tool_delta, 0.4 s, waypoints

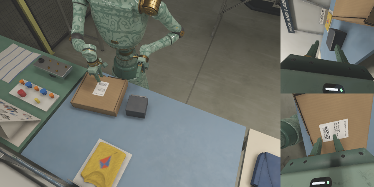R -283 935 755, 11 99 -13, -24 -10 -97, 36. L -38 929 747, -25 21 -94, 6 98 21, 52. Base. Camera 1060, -2 83 56, 100 3 0

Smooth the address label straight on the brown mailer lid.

R476478465500500500543 L474501494500500500528 B500500500
